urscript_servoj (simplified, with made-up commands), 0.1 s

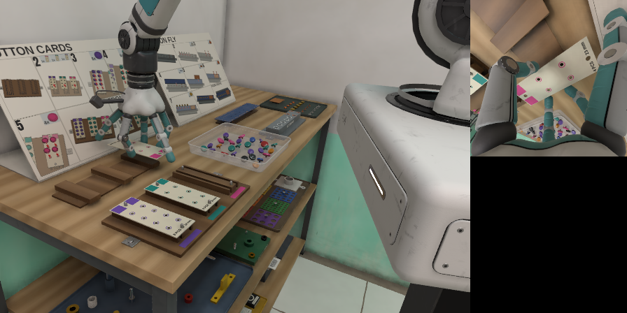R joints 34 54 84 0 41 75, 567 -339 51, 0 0 -100, -31 -95 0, 63, tips 0 -39 147, 106 -34 134, 23 32 146, -23 32 146, -109 -36 133. Torso joints 780. Base. Camera 264 410 393, 9 -91 -41, -99 -13 8
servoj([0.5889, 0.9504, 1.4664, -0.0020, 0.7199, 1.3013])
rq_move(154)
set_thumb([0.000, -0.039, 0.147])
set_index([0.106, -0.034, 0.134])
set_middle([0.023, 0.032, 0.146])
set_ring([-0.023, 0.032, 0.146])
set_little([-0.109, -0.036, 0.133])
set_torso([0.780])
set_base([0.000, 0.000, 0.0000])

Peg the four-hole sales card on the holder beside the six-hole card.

servoj([0.5916, 0.9259, 1.5032, 0.0099, 0.7043, 1.2286])
rq_move(178)
set_thumb([0.000, -0.037, 0.146])
set_index([0.107, -0.035, 0.134])
set_middle([0.022, 0.030, 0.146])
set_ring([-0.022, 0.030, 0.146])
set_little([-0.110, -0.036, 0.132])
